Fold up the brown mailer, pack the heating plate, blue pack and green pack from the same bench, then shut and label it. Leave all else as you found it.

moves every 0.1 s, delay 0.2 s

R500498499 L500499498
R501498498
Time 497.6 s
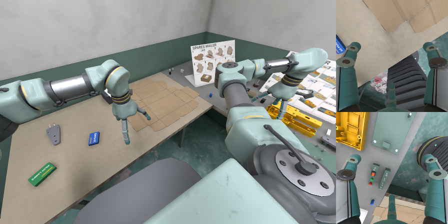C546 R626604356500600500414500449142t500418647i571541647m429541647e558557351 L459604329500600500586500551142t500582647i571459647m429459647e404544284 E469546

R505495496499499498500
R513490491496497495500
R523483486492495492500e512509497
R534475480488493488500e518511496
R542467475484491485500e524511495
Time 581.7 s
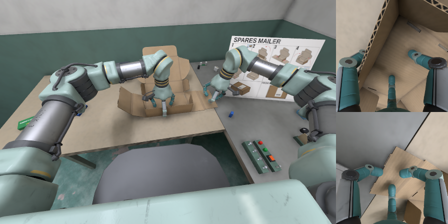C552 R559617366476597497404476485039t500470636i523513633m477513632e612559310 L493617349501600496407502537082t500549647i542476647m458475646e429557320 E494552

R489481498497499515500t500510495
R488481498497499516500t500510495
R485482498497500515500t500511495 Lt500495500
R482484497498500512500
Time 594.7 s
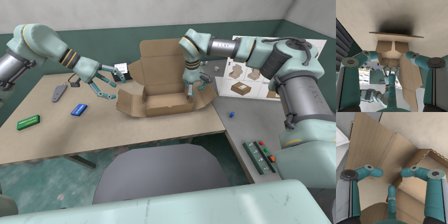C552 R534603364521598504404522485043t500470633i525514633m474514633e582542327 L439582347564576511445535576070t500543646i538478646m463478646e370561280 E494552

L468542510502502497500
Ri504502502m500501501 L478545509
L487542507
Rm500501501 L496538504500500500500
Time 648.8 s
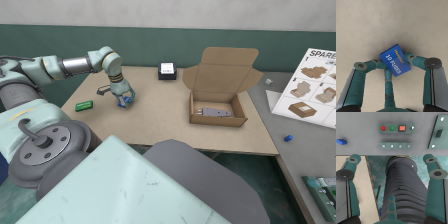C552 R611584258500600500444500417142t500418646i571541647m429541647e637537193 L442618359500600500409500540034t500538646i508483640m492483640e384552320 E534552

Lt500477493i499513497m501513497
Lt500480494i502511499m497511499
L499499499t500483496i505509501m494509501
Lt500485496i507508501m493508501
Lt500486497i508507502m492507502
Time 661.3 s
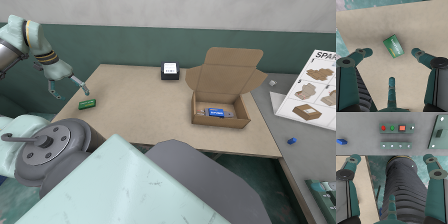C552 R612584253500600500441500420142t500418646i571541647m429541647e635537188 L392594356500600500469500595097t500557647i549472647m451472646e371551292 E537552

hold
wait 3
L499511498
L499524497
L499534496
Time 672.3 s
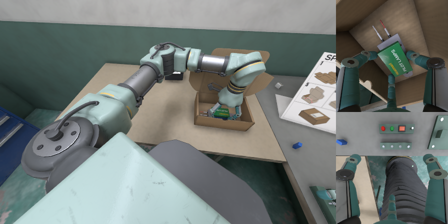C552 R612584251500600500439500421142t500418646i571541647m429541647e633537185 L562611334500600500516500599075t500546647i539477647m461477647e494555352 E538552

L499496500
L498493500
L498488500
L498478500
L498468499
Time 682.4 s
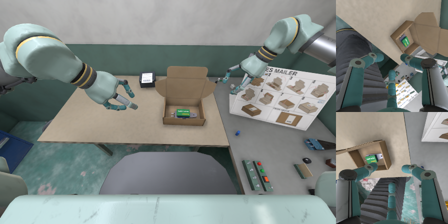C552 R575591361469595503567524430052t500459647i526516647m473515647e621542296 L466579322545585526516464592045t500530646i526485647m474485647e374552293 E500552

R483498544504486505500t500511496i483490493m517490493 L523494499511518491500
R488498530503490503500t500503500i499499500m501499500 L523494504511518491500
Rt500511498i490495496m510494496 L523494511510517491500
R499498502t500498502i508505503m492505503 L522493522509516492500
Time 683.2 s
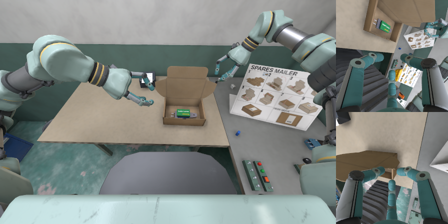C552 R569591379463593501578532446037t500472646i522513646m478513646e606542309 L483575330570568521539438569045t500530646i526485647m474485647e380561298 E500552

L520493558508512493500
L520493558508512494500
L519493558508512494500
L520492558509512494500
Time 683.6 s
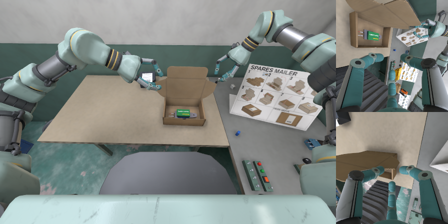C552 R569591379463593501578532446040t500472646i524514646m476514646e606542309 L490573350578561515543430557045t500530646i526485647m474485647e390563307 E500552

L520492558509512494500
L519492557508511494500
L518493554508511494500
L513495538506508495500
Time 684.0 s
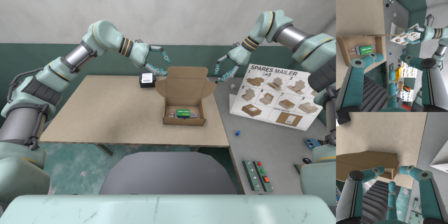C552 R569591379463593501578532446040t500472646i524514646m476514646e606542309 L497571370584554508546422543045t500530646i526485647m474485647e406562317 E500552

L507496519
hold
hold
hold
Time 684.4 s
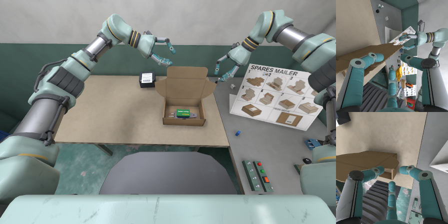C552 R569591378463593501578532446040t500472646i524514646m476514646e606542308 L502569383587549503545418534045t500530646i526485647m474485647e416559321 E500552

hold
hold
R499500499
hold
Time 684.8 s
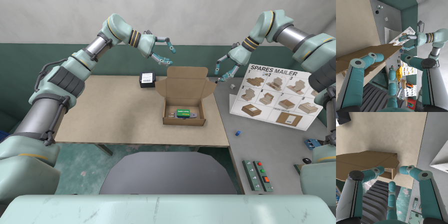C552 R569591379463593501578532446040t500472646i524514646m476514646e606542309 L502569383587549504545417534045t500530646i526485647m474485647e416560321 E500552

hold
hold
L508511497i498501499m502501499
L517523495t500495498i492505497m508505497
R499499499 L523532494t500498500i497502500m503502500
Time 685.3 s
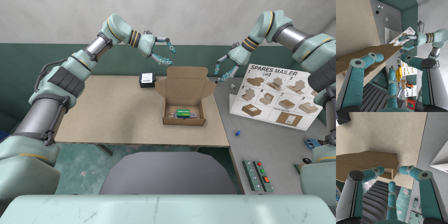C552 R569591379463593501578532446040t500472646i524514646m476514646e606542309 L502569383587549504545417534045t500530646i526485647m474485647e416560321 E500552

L521529495t500497501i497501501m503501501
L514520496t500498501i498501501m502501501
L507511496t500496500
Li499501500m501501500
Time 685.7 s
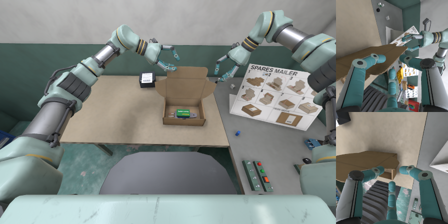C552 R569591379463593501578532446040t500472646i524514646m476514646e606542309 L509580382587549504545417534036t500527646i522487646m478487646e420566321 E500552

Lt500492498i490506496m510506496
Lt500498500i499501500m501501500
Lt500495498i493504497m507504497
Lt500500501i501499502m499499502
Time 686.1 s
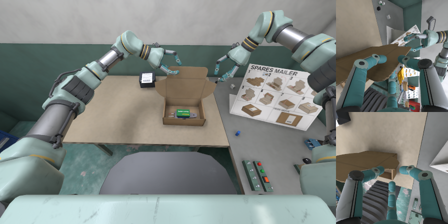C552 R569591379463593501578532446040t500472646i524514646m476514646e606542309 L510582381587549504545417534023t500521645i516491645m484491645e420567321 E500552

L500499498t500495499i494503498m506503498
Lt500485493i482510489m518510489
Lt500499500i499501500m501501500
Lt500496499i495503498m506504498
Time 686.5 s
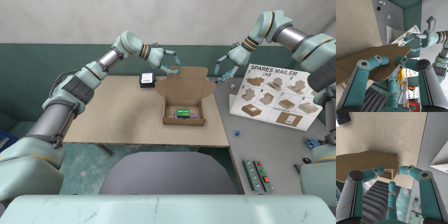C552 R569591379463593501578532446040t500472646i524514646m476514646e606542309 L510582381587549504545417534015t500517645i512493644m488493644e420568321 E500552

Lt500495498i494503498m508505496
Lt500485492i483510488m519511487
L499498498t500480488i477513481m525514479
L498498497t500481487i478511480m526515477
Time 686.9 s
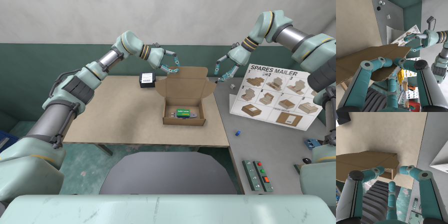C552 R569591379463593501578532446040t500472646i524514646m476514646e606542309 L510582381587549504545417534004t500513643i506497642m491495643e420568321 E500552

L498498497t500480487i477512480m528516476
L498498497
L499498497
hold
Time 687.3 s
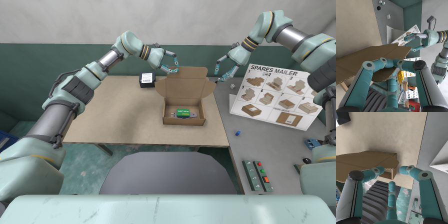C552 R569591379463593501578532446040t500472646i524514646m476514646e606542309 L510582381587549504545418534000t500509642i504499640m491496642e420568321 E500552

L499498497502500500500
L499499495507500500500
L499499493514500499500
L498500491519500499500
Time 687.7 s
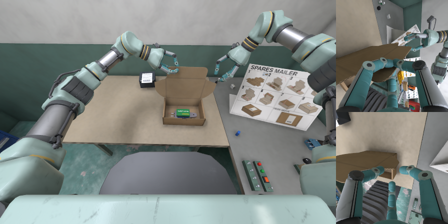C552 R569591379463593501578532446040t500472646i524514646m476514646e606542309 L510582380587549505545417533000t500509642i504499640m491496642e419568320 E500552

L498501490522500499500
L498502490523500499500
L499503489524500499500
L499505488524500498500
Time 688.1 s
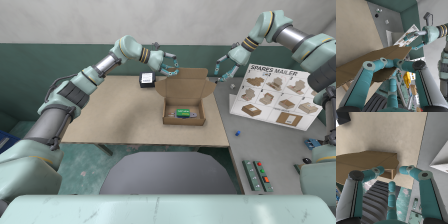C552 R569591379463593501578532446040t500472646i524514646m476514646e606542309 L510582378587546515544412514000t500509642i504499640m490497642e412573317 E500552

L499507487524500498500
L499509488523500498500
L499511488523499499500
L499513488523499499500
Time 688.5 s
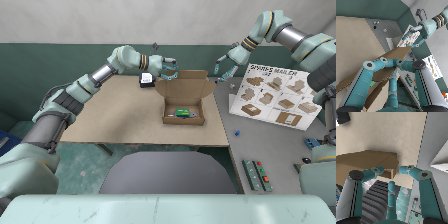C552 R569591379463593501578532446040t500472646i524514646m476514646e606542309 L510583375588537528542411486000t500510643i503500640m490498642e407580313 E500552

L499516488522500499500
L499519489521500499500
L499521491521500499500
L499523492521500499500
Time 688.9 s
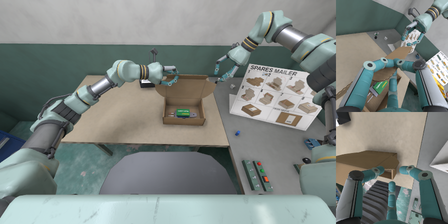C552 R569591379463593501578532446040t500472646i524514646m476514646e606542310 L510586371589528536541416465000t500510643i504501640m491498642e403587308 E500552

L499522494520500500500m528513477
L500517496514499500500
Lt500479487i475509480m528514477
hold
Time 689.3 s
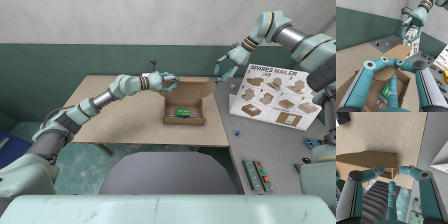C552 R569591379463593501578532446040t500472646i524514646m476514646e606542309 L509592369589517542540427445000t500510643i505502640m492498642e402596302 E500552

Lt500479486
Lm528514476
L500504499500501501500
L500509499505500501500
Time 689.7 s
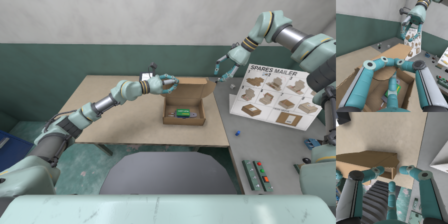C552 R569591379463593501578532446040t500472646i524514646m476514646e606542309 L510593369589515544540429442000t500510643i506502641m493498643e402597302 E500552

L500515499512500500500
L500519500516500500500
L500519501515500500500i474509479
L500514501510500500500t500478486m528515475
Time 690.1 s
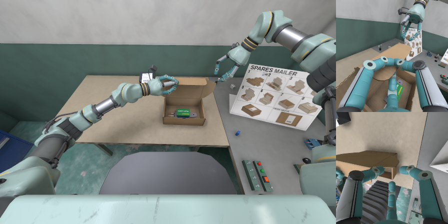C552 R569591379463593501578532446040t500472646i524514646m476514646e606542309 L510596369589508545540438432000t500510643i506503641m493497643e402599300 E500552

L500508500503500500500
L500498497494500501500i473509479
L500489495486500502500t500483490i479508485m522512482
L500482496481500502500t500494497i492503496m508505495
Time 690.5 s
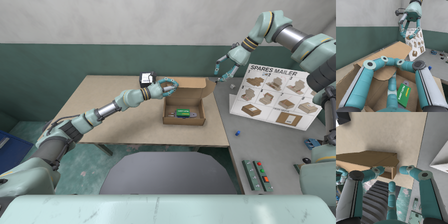C552 R569591379463593501578532446040t500472646i524514646m476514646e606542309 L509598369589505545539441429000t500510643i507503641m493497643e401600299 E500552

L500478498479500502500t500501500i501500500m499500500
L501476502479500502500t500502500i502500500m499499500
L501475505479500501500t500499499i500501499m501500499
L498476504479500501500t500499499i501500499m500500499
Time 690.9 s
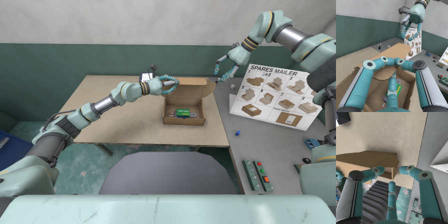C552 R569591379463593501578532446040t500472646i524514646m476514646e606542309 L509592369589517543541427444004t500513644i507502641m491496644e401594303 E500552

L493476500480500501500t500502499i503499500m498499499
L480473490480500501500t500514501i514490503m487491501
L468471483479500502500t500519502i514488505m484489502
L464478485480498505500t500513502i512488504m487491502
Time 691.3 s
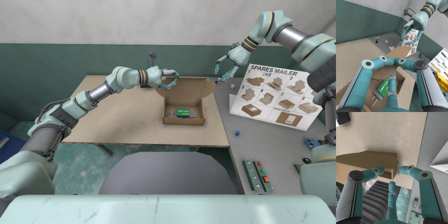C552 R569591379463593501578532446040t500472646i524514646m476514646e606542309 L507584369588528537542416464013t500517644i511499642m487494644e400585307 E500552

L467489492482496509500t500503502m494497502
L471499500483495513500i504496501m499500501
L473502503483495514500
L473502504483495514500i501498501m501500500
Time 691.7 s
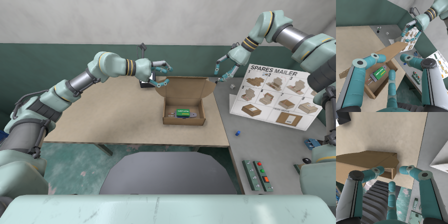C552 R569591379463593501578532446040t500472646i524514646m476514646e606542309 L496580366584544532550415486040t500529647i523488646m475486646e392574306 E500552

L473501503484494514500i501499501
L474502504484494514500
L476503506484494514500
L482505510484495514500
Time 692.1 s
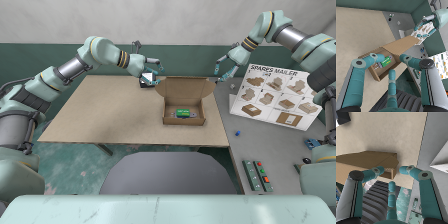C552 R569591379463593501578532446040t500472646i524514646m476514646e606542309 L486581367573563527564423506041t500528647i525486647m475486647e391563307 E500552

L488506514484495514500
L494508518484495514500
L497510520484494514500
L499511521485494514500
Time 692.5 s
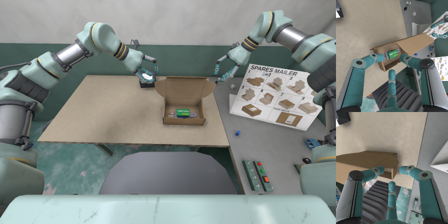C552 R569591379463593501578532446040t500472646i524514646m476514646e606542309 L480584372560578517574438524041t500528647i525486647m475486647e397554312 E500552

L499511521485494515500
L498510521485494515500
L498509519485494514500
L499506513490496509500
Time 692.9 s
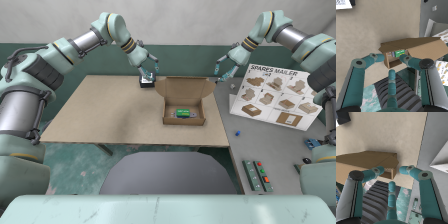C552 R569591379463593501578532446040t500472646i524514646m476514646e606542309 L479590380543590502582460542041t500528647i525486647m475486647e412546320 E500552

hold
hold
hold
hold
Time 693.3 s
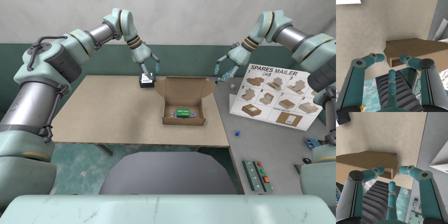C552 R569591379463593501578532446040t500472646i524514646m476514646e606542308 L479591383537593497583468546041t500528647i525486647m475486647e422543323 E500552

hold
hold
R492512497501500500500t500501500i498499500m502499500 L503512495500498500500t500497499i497502499m502501499
R486525497t500507498i491495497m509495497 L507525492501496500500t500493498i491505497m508505498
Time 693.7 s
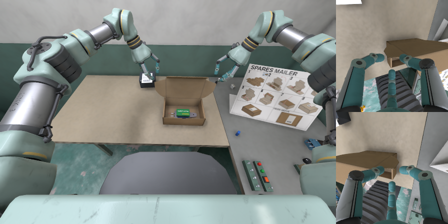C552 R569591379463593501578532446040t500472646i524514646m476514646e606542309 L479591383537593498583468546041t500528647i525486647m475486647e422543323 E500552

R482534496501500500500t500501500i499499500m501499500 L510534492t500497499i497501499m502501499
R484532497t500508497i490495496m509494496 L511532494t500492497i490505496m510506496
R488524497t500500502i500500502m500500502 L509525496t500499501i500500501m500500501
R492515496t500502502 L506516496t500496499i495503498m506503498
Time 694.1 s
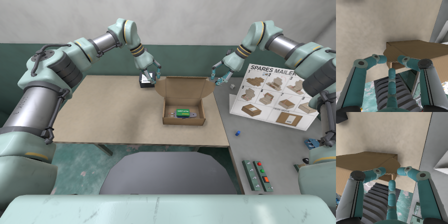C552 R563602378463593502578532446025t500478645i517510644m483510644e607548309 L483602381537593500581468549024t500520644i517490644m483490644e421550323 E500552

R496507497t500501500i498498500m503499500 L503508496t500488495i485509492m515509492
Rt500514494i483490491m517490491 Lt500499500i500500501m501500500
R499499498t500501500i501501500m499500500 Lt500495498i494503498m505503498
Rt500499502i503502503m497502503 Lt500505504i509494506m490494506
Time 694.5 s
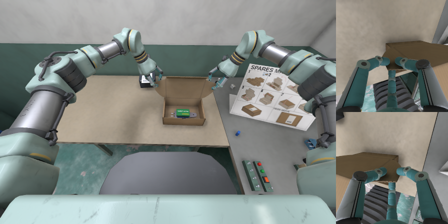C552 R562605378463593502578533446016t500482644i513507644m487508644e607550309 L484605381537593500581468549008t500513642i510495641m490494641e421552323 E500552

Rt500495502i504503503m496502503 Lt500498500i497502499m503502500
Rt500505498i493496497m507496497 Lt500490496i486508492m513508493
Rt500499500i501500500m499500500 Lt500484492i479512487m521512487
Rt500503499i496498498m504498498 Lt500486493i482510488m518510488
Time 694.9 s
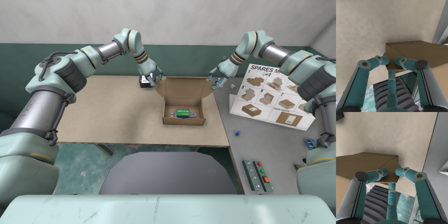C552 R562605378463593502578533446013t500483645i512507644m488507644e607550309 L484606381537593500581468549003t500510642i507497641m491495642e421553323 E500552

Rt500499502i502501503m498501503 Lt500493496i489504494m513507492
Rt500502501 Lt500492496m513508492
Rt500500501i500500501m500500501 Lt500493497i490503495m512508493
Rt500510496i487492493m513492493
Rt500501500i500501500m499500500 Li490503495m512507493
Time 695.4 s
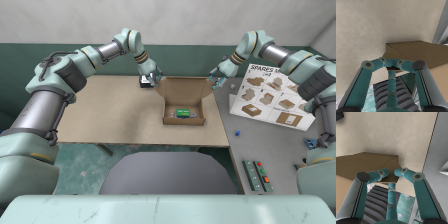C552 R562605378463593502578533446015t500484646i513508647m487508647e607550309 L484606381537593500581468549001t500509643i506498641m492495642e421553323 E500552

Rt500501501i500500501m497502501 Lt500491495i488504493m514509491
Rt500500501i498500499m503499498 Lt500488493i484507489m518511487
Rt500511494i484492490m517491490 Lt500487492i483507488m519512486
Rt500520488i475486481m527485481 Lt500486492i481508487m520512485
